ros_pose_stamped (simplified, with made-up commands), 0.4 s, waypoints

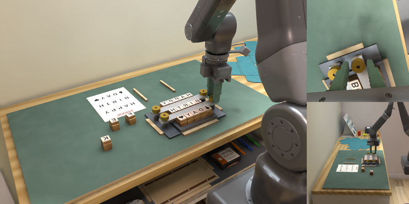R 436 -122 70, 0 0 -100, -96 27 0, 32. Base. Camera -143 423 528, 74 -42 -52, -51 -86 -3
pose: {position: {x: 0.4362, y: -0.1220, z: 0.0699}, orientation: {x: -0.606, y: 0.795, z: -0.001, w: 0.000}}
gripper: {position: 0.0324}
base: {forward: 0.0000, left: 0.0000, turn_left: 0.000}

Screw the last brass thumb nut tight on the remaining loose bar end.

pose: {position: {x: 0.4300, y: -0.1196, z: 0.1322}, orientation: {x: -0.607, y: 0.795, z: -0.002, w: 0.001}}
gripper: {position: 0.0704}
base: {forward: 0.0000, left: -0.0001, turn_left: 0.000}
